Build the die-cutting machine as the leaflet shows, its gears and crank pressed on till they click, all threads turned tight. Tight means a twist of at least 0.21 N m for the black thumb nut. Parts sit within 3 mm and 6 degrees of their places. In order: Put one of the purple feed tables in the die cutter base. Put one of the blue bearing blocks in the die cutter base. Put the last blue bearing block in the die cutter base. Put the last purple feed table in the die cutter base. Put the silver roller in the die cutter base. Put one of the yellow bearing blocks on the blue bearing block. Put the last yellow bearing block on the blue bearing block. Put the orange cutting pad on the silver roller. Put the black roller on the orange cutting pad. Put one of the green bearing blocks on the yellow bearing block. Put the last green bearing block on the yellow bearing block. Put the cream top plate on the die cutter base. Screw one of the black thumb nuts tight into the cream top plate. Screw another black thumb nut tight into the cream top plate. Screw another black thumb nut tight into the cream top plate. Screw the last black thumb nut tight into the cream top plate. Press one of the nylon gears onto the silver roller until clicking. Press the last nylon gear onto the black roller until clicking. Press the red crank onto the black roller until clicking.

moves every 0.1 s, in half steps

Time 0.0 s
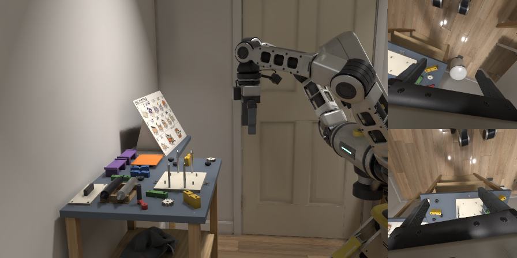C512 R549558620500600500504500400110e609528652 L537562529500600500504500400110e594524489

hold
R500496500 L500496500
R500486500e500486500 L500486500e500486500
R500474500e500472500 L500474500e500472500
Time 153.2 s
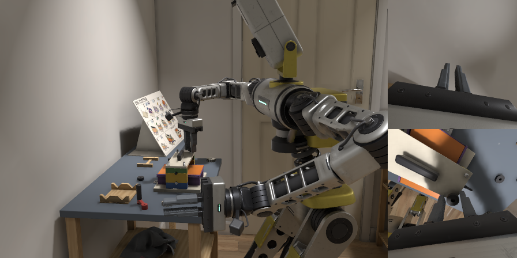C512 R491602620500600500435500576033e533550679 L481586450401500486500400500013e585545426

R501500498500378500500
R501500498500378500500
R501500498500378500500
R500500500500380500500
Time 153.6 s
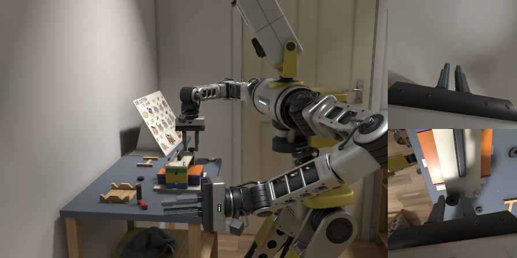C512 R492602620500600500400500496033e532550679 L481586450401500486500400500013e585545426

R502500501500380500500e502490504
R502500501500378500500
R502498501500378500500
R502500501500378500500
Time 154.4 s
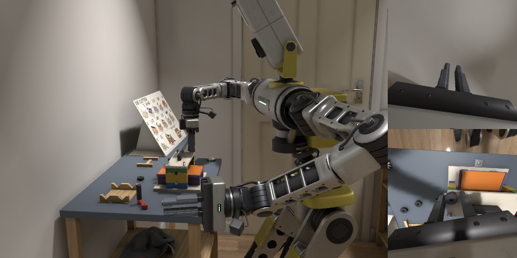C512 R492602620500600500525500403033e533549680 L481586450401500486500400500013e586545426

R500500503500388500500
R499502502500428500500
R500502500500472500500
R500500500
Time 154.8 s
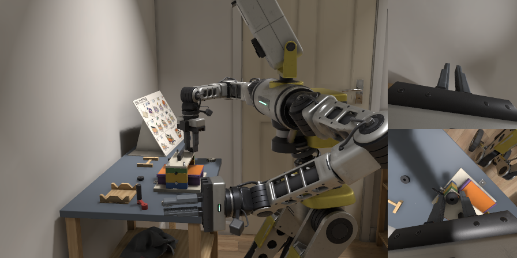C512 R492602621500600500572500430033e533549680 L481586450401500486500400500013e586545426

hold
R500500500500510500467
R500500500500550500500
R503500497500594500500
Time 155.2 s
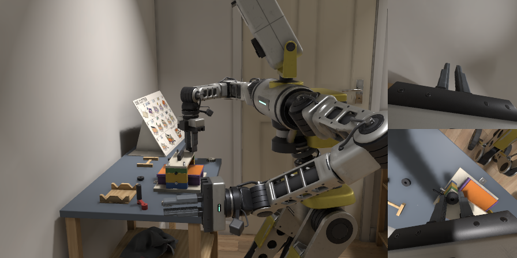C512 R492602621500600500561500420026e534549680 L481586450401500486500400500013e586545426

R501500496500616500500
R501500496500622500500
R501500496500622500500
R499500494500622500500e496494502
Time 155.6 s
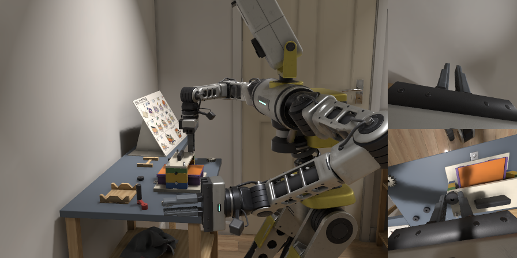C512 R492602621500600500478500403026e533550680 L481586450401500486500400500013e586545426

R499500494500622500500
R498500493499622502500
R498500493499622502500
R498500493499620502500
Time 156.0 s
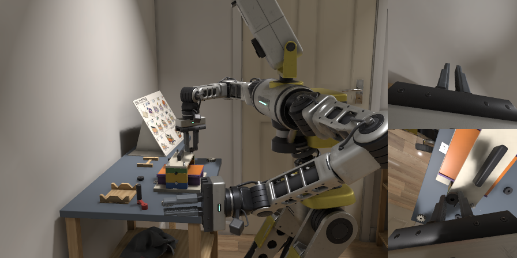C512 R492602621500600500410500457026e533549679 L481586450401500486500400500013e586545426

R497500495499620502500
R495500493499622502500
R494500495499622502500
R494500495499622502500
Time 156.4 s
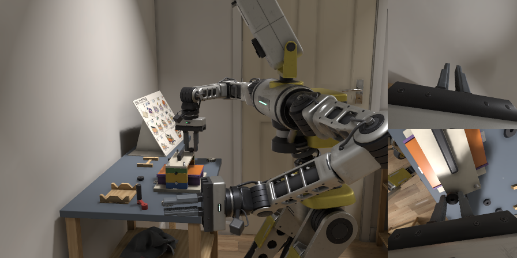C512 R492602621501600501410500543026e533550679 L482586450401500486500400500013e586545426

R494500495499622502500
R494500498499622502500
R494500498500622503500
R494500498500622503500e499494502
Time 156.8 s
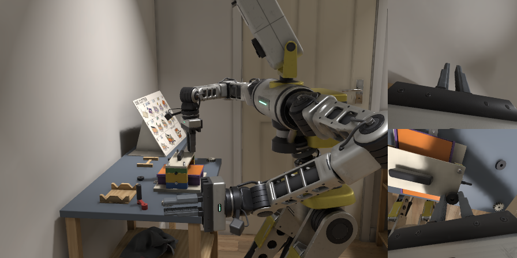C512 R492602621501600500478500597026e533550679 L482586450401500486500400500013e586545426

R494500501500622503500
R494500501500622503500
R494500501500622503500
R497500500502622501500
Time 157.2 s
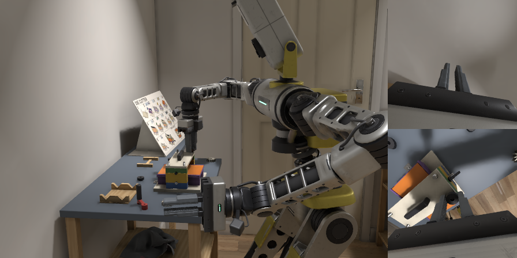C512 R492602621501600500562500578026e534549680 L482586450401500486500400500013e586545426

R497500500502622501500
R499500502502622501500
R499500502502622501500
R500500500500614500500
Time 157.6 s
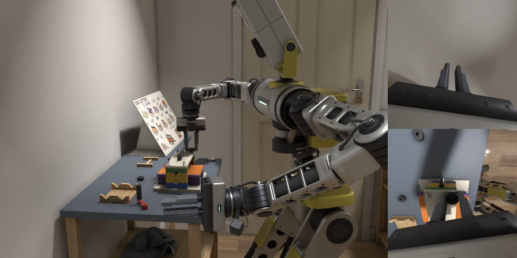C512 R492602621500600500600500501026e534549680 L481586450401500486500400500013e586545426

R500500500500574500500
hold
hold
hold
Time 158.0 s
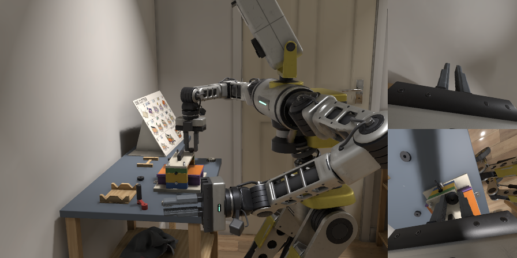C512 R492602621500600500595500469026e534550680 L481586450401500486500400500013e586545426

R499500502500450500510
R497500500500400500507
R497500500500380500500e497494500
R498500499500380500500
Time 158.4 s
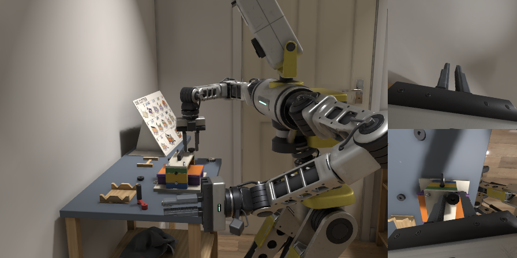C512 R492602621500600500597500525033e534549680 L481586450401500486500400500013e586545426

R498500499502378501500
R498500499502378501500
R498500499500378500500
R498500499500378500500
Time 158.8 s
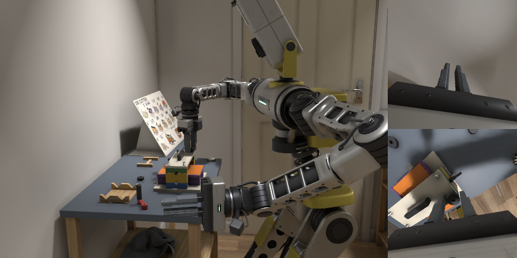C512 R491602621500600500541500591033e533549679 L481586450401500486500400500013e585545426

R498500499500378500500
R498500499500378500500
R501500498500378500500
R501500498500378500500
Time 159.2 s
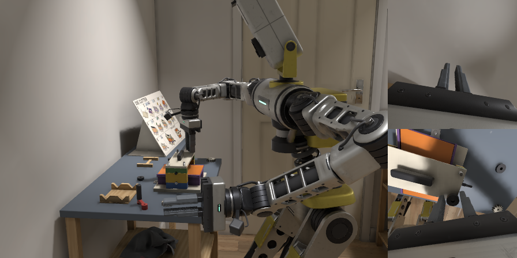C512 R491602620500600500454500589033e533550679 L481586450401500486500400500013e585545426

R501500498500380500500
R500500497500380500500e497496500
R501500498500378500500
R501500498500378500500
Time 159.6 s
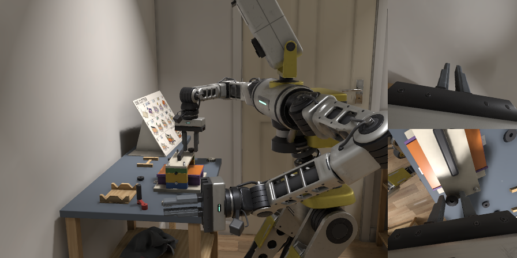C512 R491602620500600500402500519033e532549679 L481586450401500486500400500013e586545426

R503500500500378500500
R503500500500378500500
R502500501500378500500
R502500501500378500500
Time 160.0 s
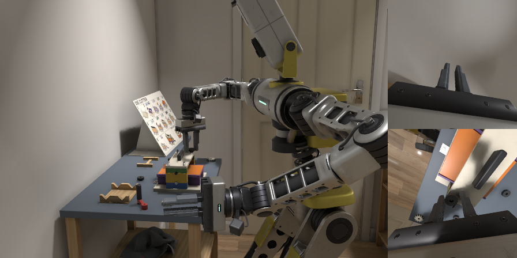C512 R492602620500600500424500435033e533550679 L481586450401500486500400500013e586545426

R502500501500378500500
R502500501500378500500
R500500503500378500500e500496500
R500500503500378500500
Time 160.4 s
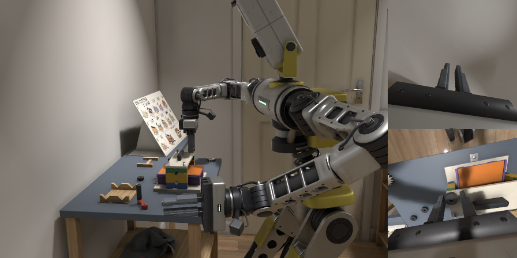C512 R492602620500600500503500400033e533549680 L481586450401500486500400500013e586545426

R500500503500378500500
R502500501500388500500
R500500500500428500500
R500500500
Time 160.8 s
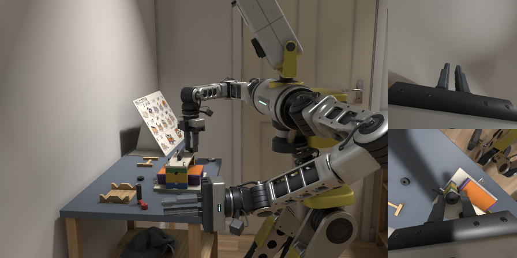C512 R492602620500600500571500429033e534549680 L481586450401500486500400500013e586545426

hold
hold
R500500500500550500467
R500500500500600500500
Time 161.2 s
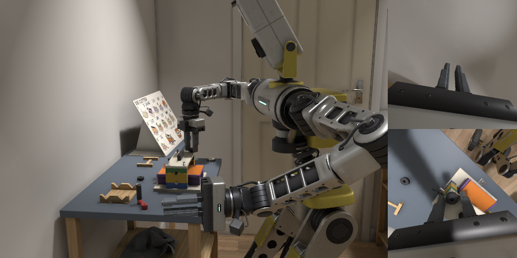C512 R492602621500600500562500421026e534549680 L481586450401500486500400500013e586545426

R503500497500620500500
R501500496501622498500e494498501
R501500496500622500500
R499500494500622500500
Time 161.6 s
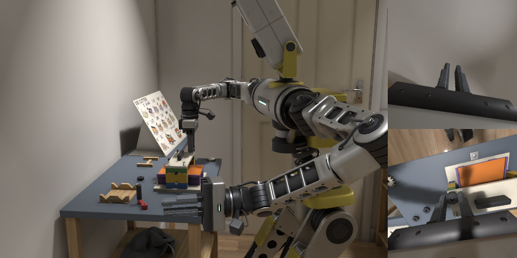C512 R492602621500600500477500403026e533549680 L481586450401500486500400500013e586545426

R499500494500620500500
R499500494500620500500
R498500493500622500500
R498500493499622502500
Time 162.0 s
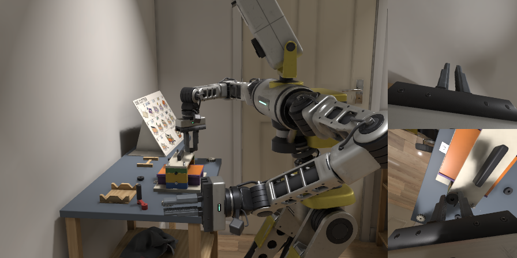C512 R492602621500600500410500457026e533550679 L481586450401500486500400500013e586545426

R496500492499622502500
R495500493499622502500e494496498
R495500493499620502500e497494500
R494500495499620502500
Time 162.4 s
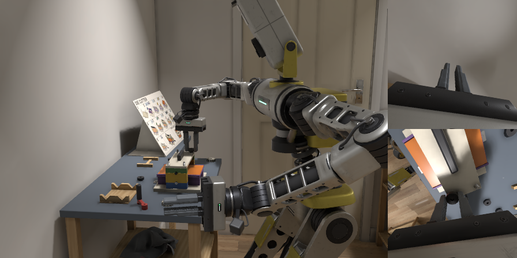C512 R492602621501600501410500543026e533549679 L482586450401500486500400500013e586545426

R494500495497622503500
R493500496497622503500
R493500496499622502500
R494500498500622503500
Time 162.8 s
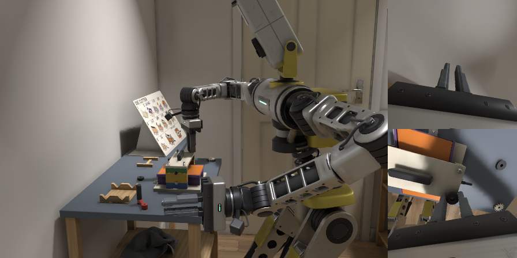C512 R492603621501600500477500597026e533549679 L482586450401500486500400500013e586545426

R493500499500622503500
R494500501500622503500
R494500501500622503500
R496500502500622503500
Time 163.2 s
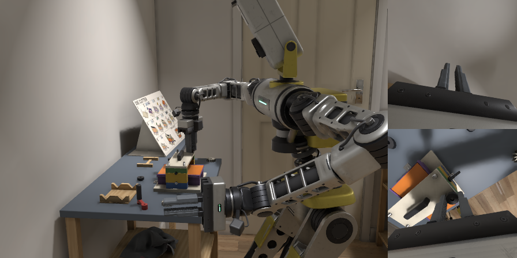C512 R492603621501600500562500579026e533550680 L482586450401500486500400500013e586545426

R497500500502624501500
R497500500502624501500
R499500502502622501500e497494500
R500500500500614500500
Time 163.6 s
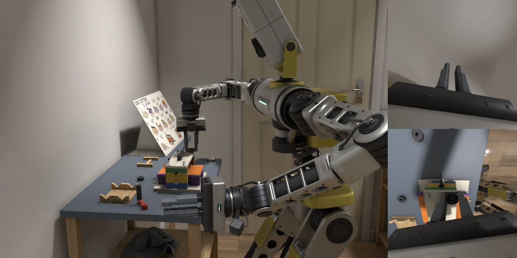C512 R492603621500600500600500500026e534549680 L481586450401500486500400500013e586545426

R500500500500572500500
R500500500500526500500
R500500500500504500500
hold
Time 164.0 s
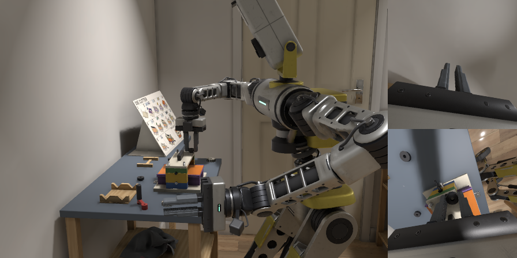C512 R492603621500600500595500468025e534549680 L481586450401500486500400500013e586545426

R500500500500492500510
R499500502500450500507
R499500502500406500500
R497500500500384500500
